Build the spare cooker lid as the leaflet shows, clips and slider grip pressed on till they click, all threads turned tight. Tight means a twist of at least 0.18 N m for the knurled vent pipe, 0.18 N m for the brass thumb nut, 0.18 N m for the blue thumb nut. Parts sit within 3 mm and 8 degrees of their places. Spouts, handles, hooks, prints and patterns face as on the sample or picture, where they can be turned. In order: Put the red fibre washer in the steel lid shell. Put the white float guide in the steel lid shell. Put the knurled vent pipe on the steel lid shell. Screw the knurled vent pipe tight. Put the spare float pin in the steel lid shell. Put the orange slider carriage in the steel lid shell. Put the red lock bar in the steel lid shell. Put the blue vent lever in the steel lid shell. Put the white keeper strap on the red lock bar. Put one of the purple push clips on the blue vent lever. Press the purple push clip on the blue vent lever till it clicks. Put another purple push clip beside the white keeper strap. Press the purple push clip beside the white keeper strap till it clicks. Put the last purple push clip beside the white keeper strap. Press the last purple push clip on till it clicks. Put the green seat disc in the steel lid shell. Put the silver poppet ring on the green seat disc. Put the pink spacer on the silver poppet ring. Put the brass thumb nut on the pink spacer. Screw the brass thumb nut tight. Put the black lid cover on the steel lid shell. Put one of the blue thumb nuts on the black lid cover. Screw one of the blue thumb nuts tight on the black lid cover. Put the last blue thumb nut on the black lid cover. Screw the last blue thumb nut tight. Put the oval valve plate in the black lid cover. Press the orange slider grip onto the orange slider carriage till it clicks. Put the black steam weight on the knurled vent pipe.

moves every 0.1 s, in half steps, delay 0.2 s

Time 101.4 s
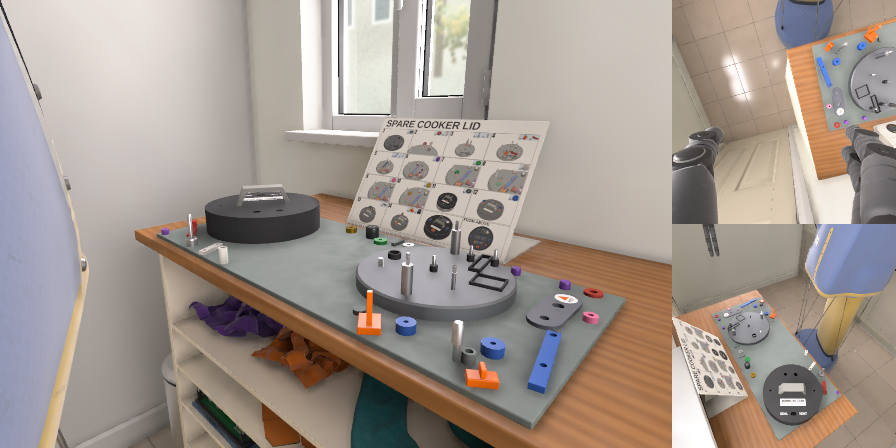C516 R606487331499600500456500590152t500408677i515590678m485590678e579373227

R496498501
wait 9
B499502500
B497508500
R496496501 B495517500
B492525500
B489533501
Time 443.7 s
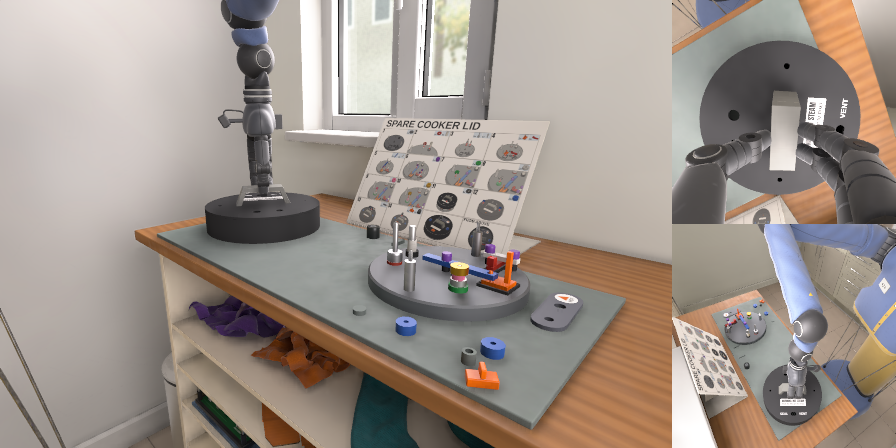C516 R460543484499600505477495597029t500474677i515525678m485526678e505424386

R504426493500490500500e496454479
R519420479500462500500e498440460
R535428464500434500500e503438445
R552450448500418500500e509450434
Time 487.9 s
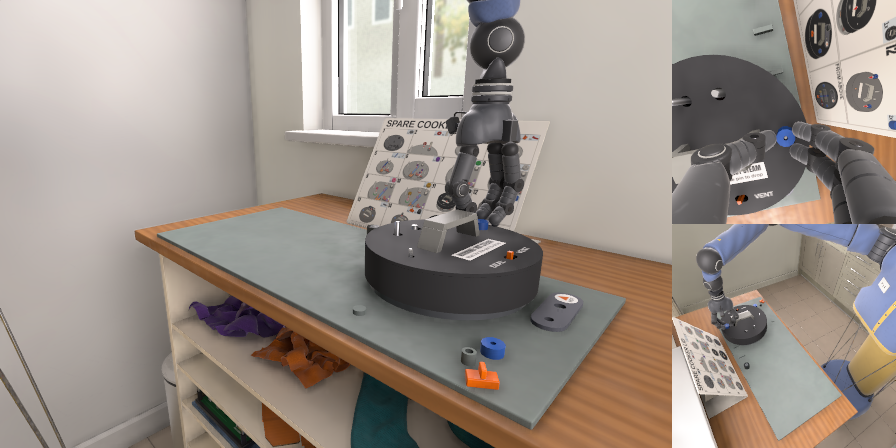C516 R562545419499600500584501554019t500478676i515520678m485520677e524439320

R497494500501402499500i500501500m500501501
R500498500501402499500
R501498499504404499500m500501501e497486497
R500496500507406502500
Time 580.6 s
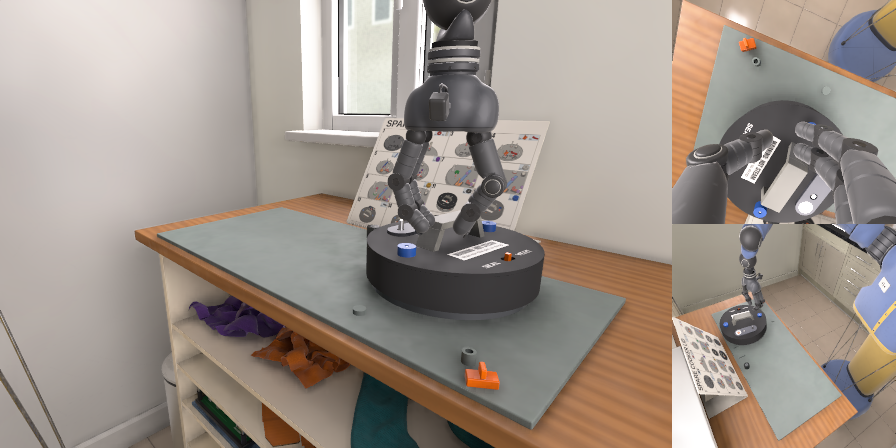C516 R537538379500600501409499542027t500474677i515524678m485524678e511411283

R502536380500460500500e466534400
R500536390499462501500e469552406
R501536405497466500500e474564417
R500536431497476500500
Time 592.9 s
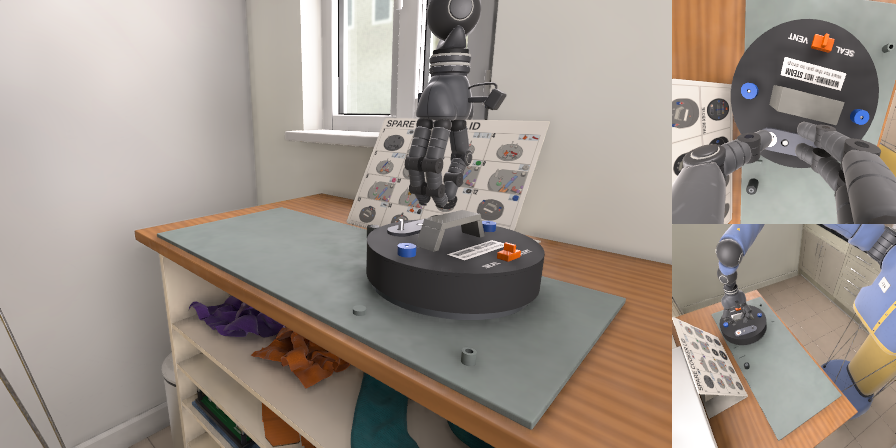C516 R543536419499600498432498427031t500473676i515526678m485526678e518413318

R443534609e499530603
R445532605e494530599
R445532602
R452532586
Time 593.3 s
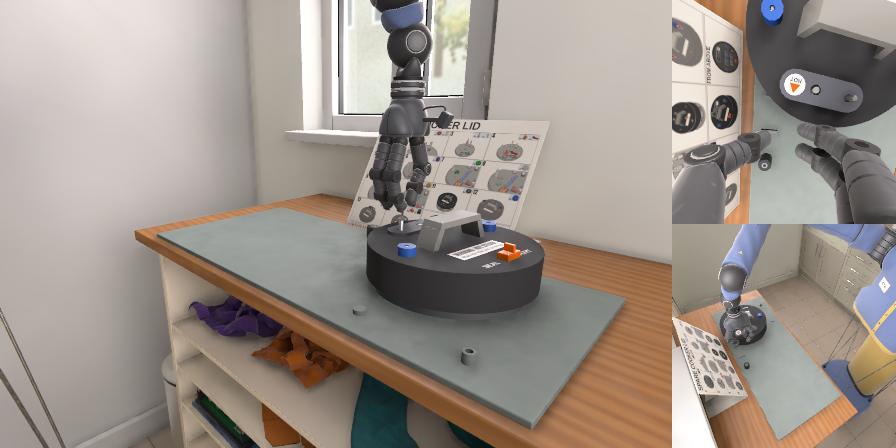C516 R532543443499600498432497427031t500473676i515526678m485526678e518418341

R461532570
R475530546
R485528525
R493516510501500501500
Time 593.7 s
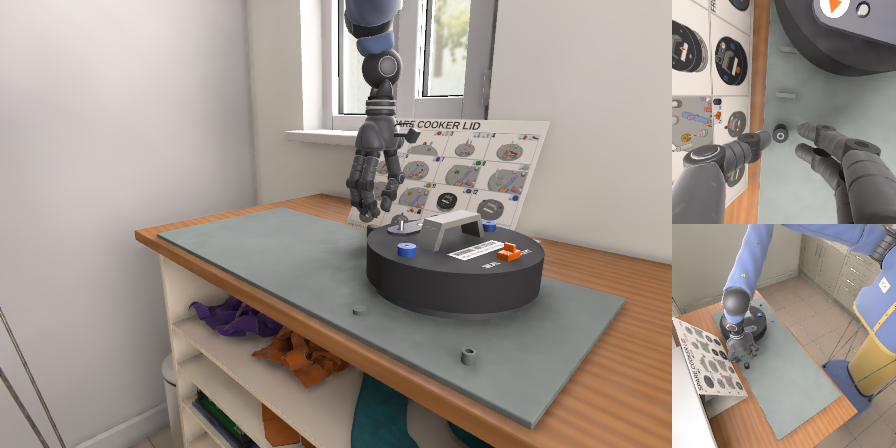C516 R523551460499600498432497427031t500472676i515526678m485526678e516424359

hold
hold
R497498500
hold
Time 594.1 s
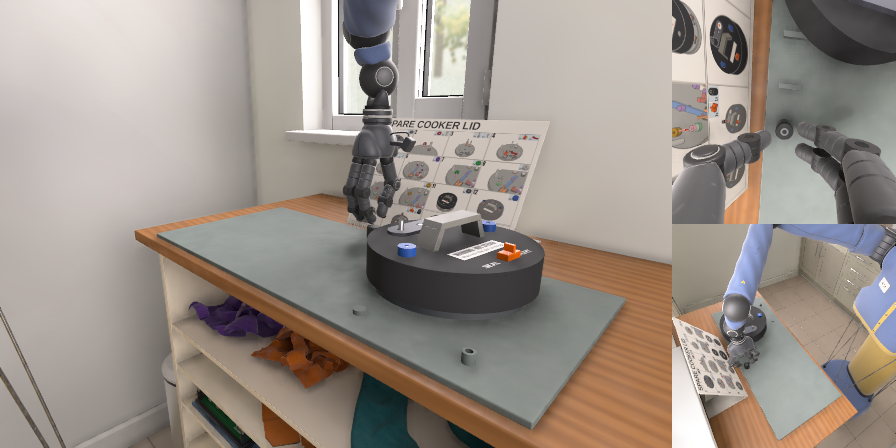C516 R522554462498600498432497427031t500473676i515526678m485526678e516427363

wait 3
R497498500
hold
hold
R499514501
R500530500499500499500
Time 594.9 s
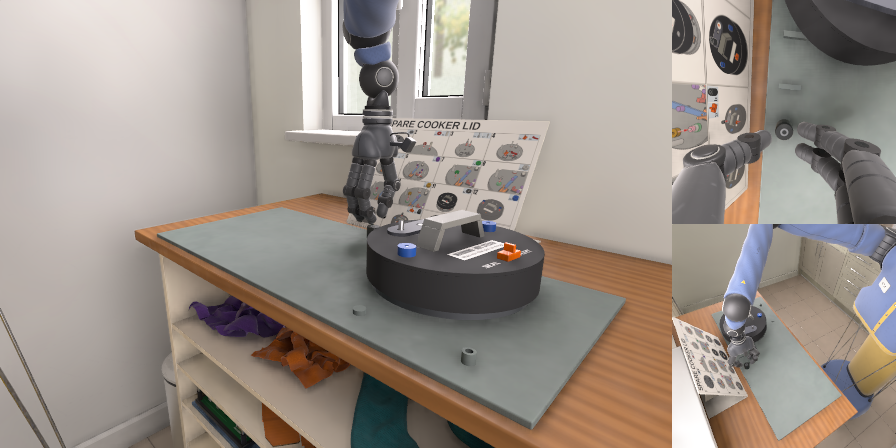C516 R522554462498600498432497427031t500473676i515526678m485526678e516428362

R497534500
R497524500
R497512500
hold
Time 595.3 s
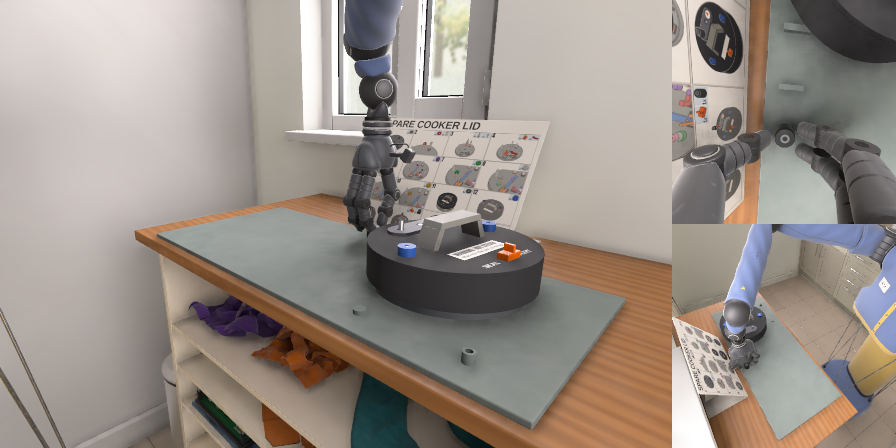C516 R522560462498600498432497427031t500473676i515526678m485526678e516431364

hold
hold
Rt500503500i500496500m500496500
Rt500504500m500495500
Ri500496500m500495500
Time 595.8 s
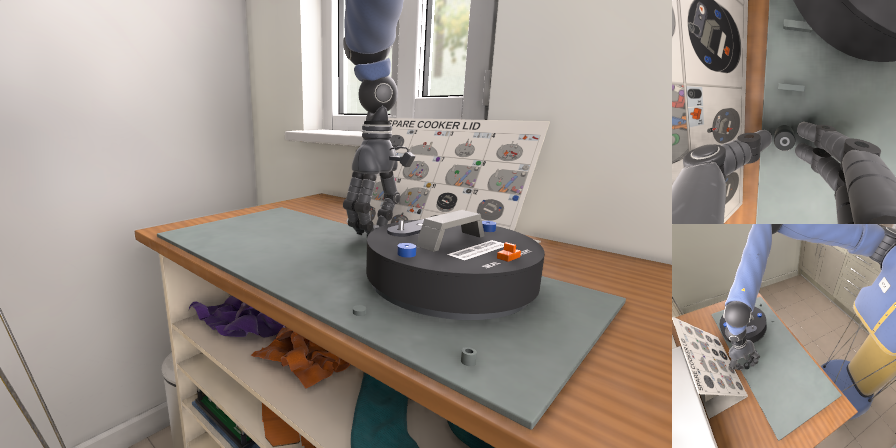C516 R522561462498600498432497427031t500473676i515526678m485526678e516432364

Rt500504500i500496500m500495500
Rt500504500i500496500m500495500
Ri500496500m500495500
Rt500499500i500496500m500500499
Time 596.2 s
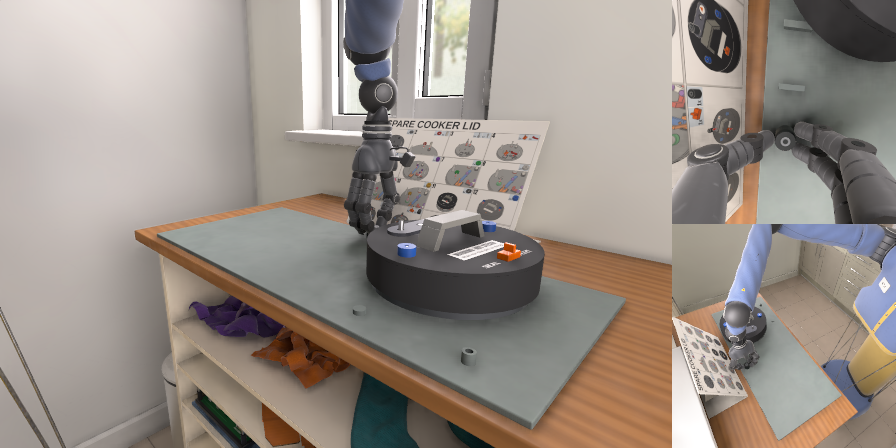C516 R522561462498600498432497427023t500476676i515522678m485521678e516432364

Ri500495500m500500499
Rt500502500i500499500m500497499
Rt500506498i500499499m500494499
R497496500m500495499
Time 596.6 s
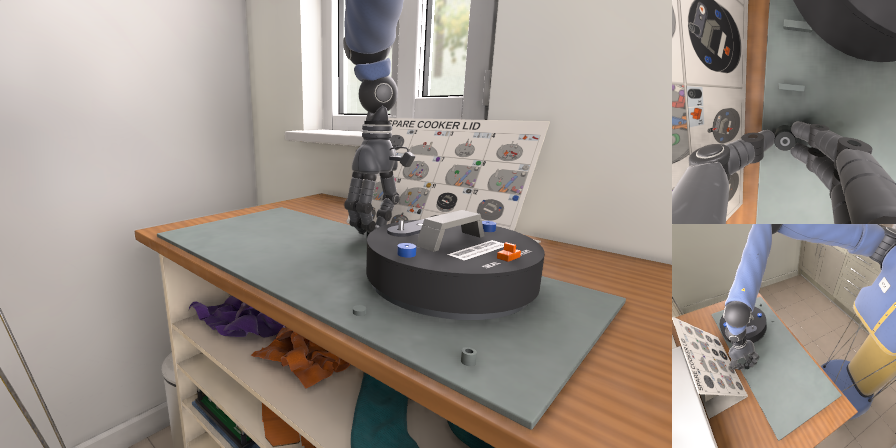C516 R522561462498600498432497427021t500476677i515518678m485520678e516432364

R497486500t500506498i500498499m500495499
R499472499i500497499
R500454486e499474484
R502442468m500494498e501462466
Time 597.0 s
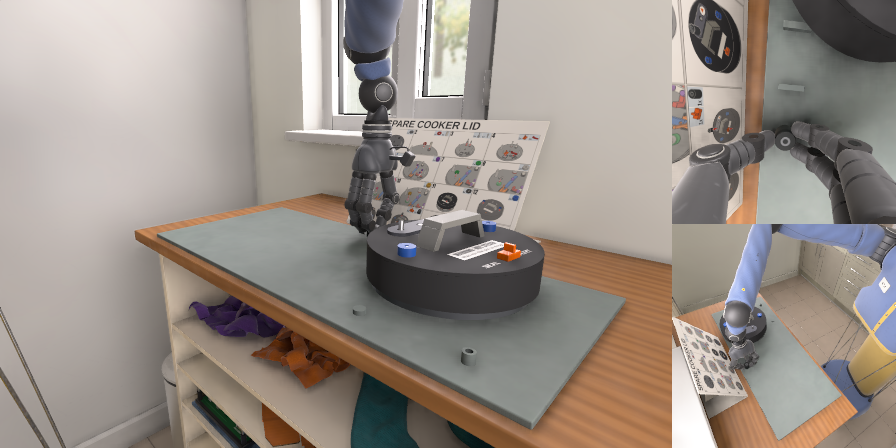C516 R522561462498600498432497427019t500478676i515519678m485519678e516431363

R506440439t500506499e507462438
R509446414i500496499m500493498e512468414
R513454397t500507498e513472400
R513458391i500495498m500492497e508472396
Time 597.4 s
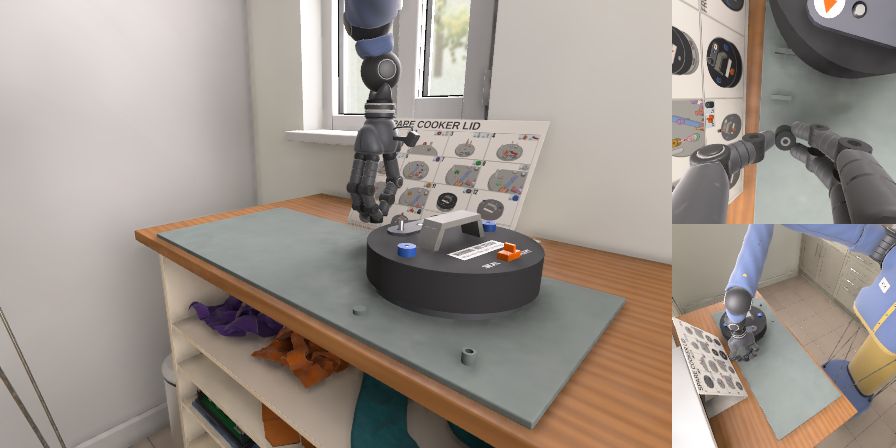C516 R523550455499600498432498427018t500478676i515519678m485519678e517423355

R513460394t500508497e504476397
R513462400e500480404
R511468413
R508476429
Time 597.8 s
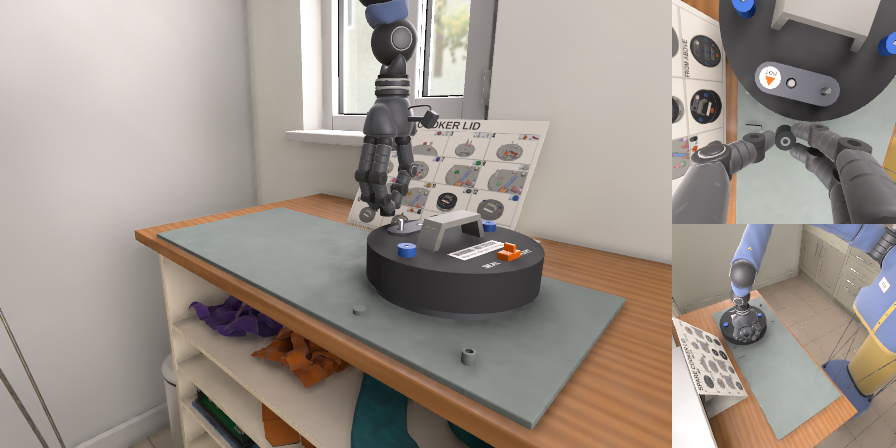C516 R526541432499600499432498427018t500478677i515518678m485519678e518416331

R506488451
R502500468t500506498i500496499m500495499
R500504486t500505498i500496499m500496499
R497504497
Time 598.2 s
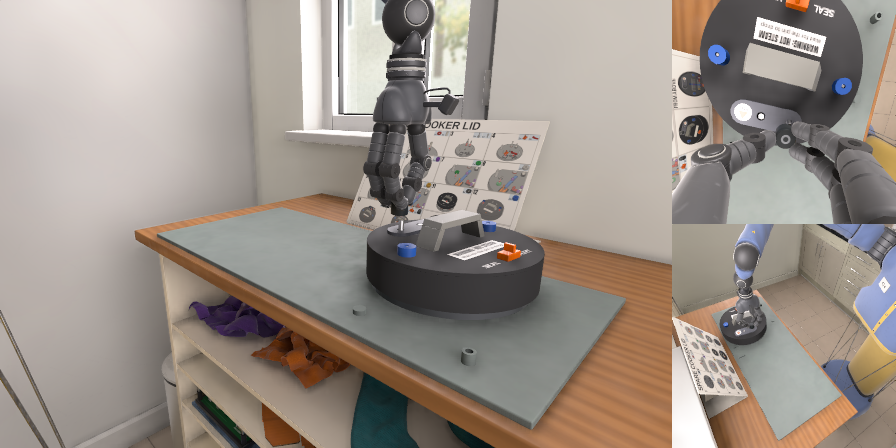C516 R528536416499600499432498427017t500479676i515519678m485518678e518414315

R497502503
R497502500
R497500500
hold
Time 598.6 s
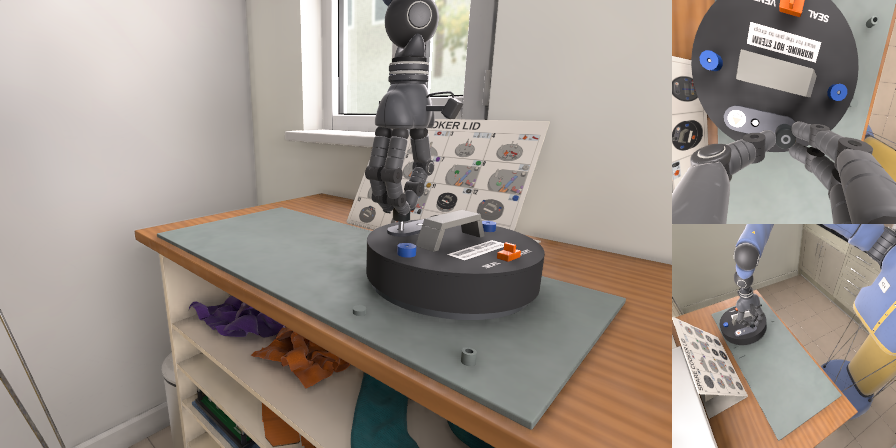C516 R529538414498600498432497427018t500478676i515519678m485518678e518415314

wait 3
R497496503
hold
R496496501
hold
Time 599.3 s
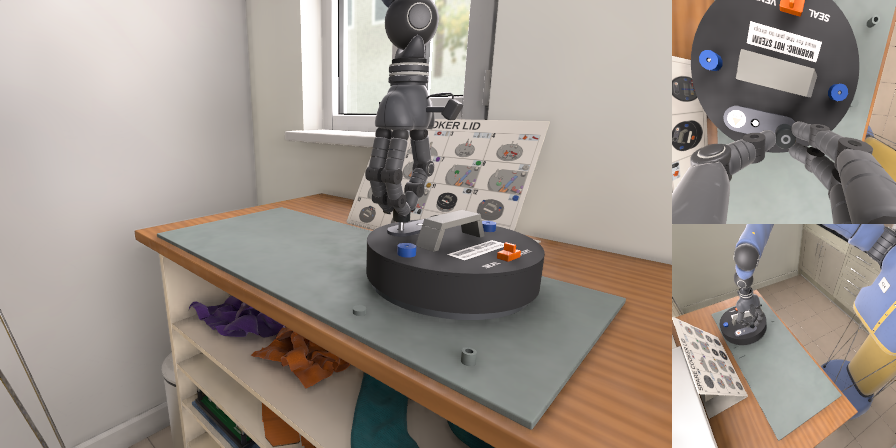C516 R529538414498600498432497427018t500478676i515519678m485518678e518415314

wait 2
R497498503
R497500503
R496502504
R496502501
R496502501
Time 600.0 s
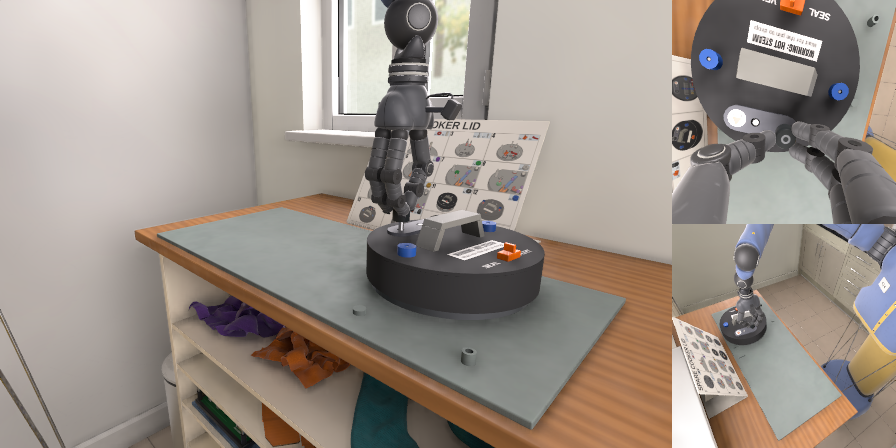C516 R529538414498600498432497427018t500478676i515519678m485518678e518415314

R496502501
R496504501
R497506500
R499508501
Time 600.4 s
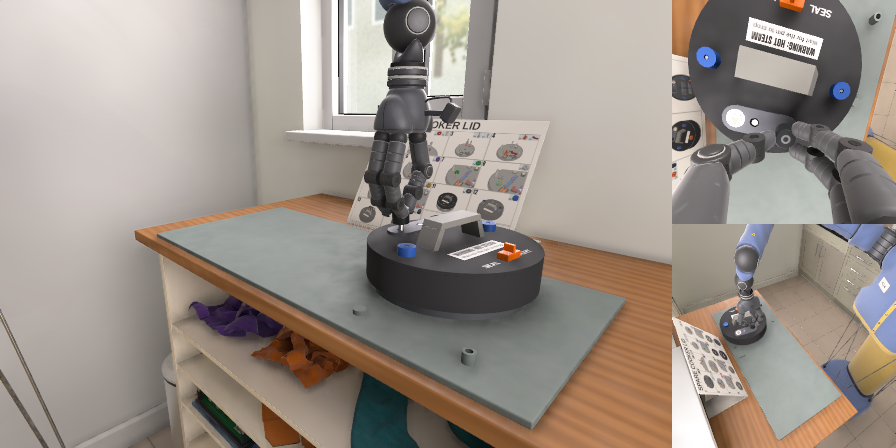C516 R528539414498600498432497427018t500478676i515519678m485518678e518416315

R497508503
R496506501
R496506501
hold
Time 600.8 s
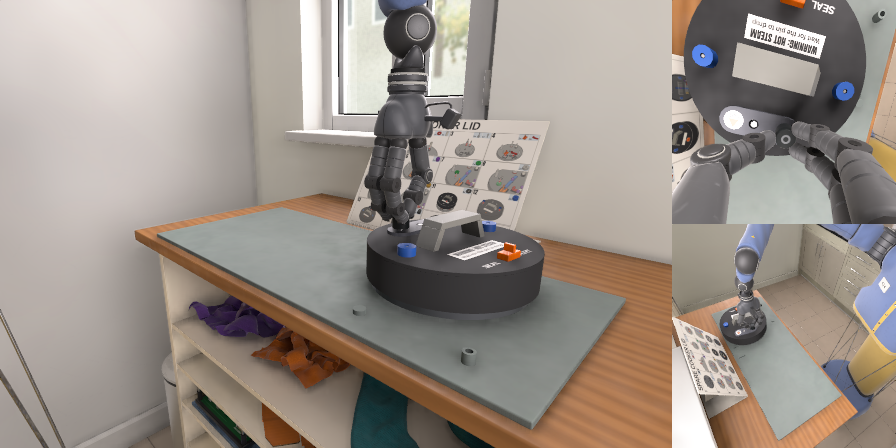C516 R529541414498600498432497427018t500478676i515519678m485518678e519417315

R497496500
Rm500495498
hold
hold
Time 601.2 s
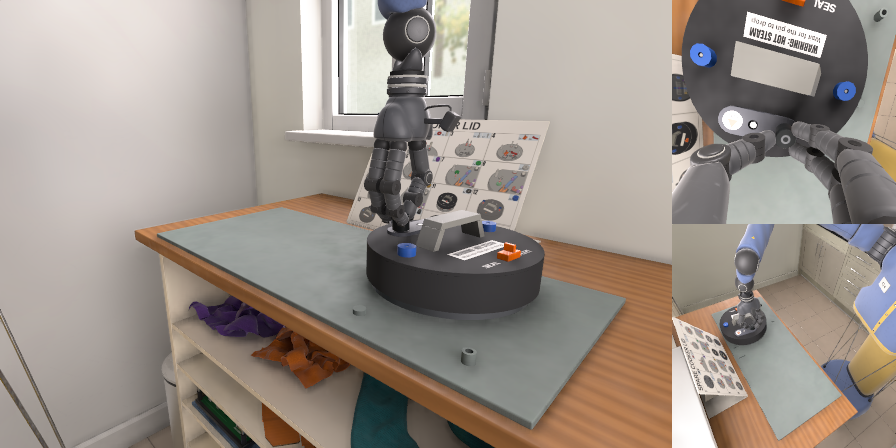C516 R529542414498600498432497427018t500478676i515519678m485518678e519417315

hold
hold
R496498501t500505499m500496499
R496500501
R496502501
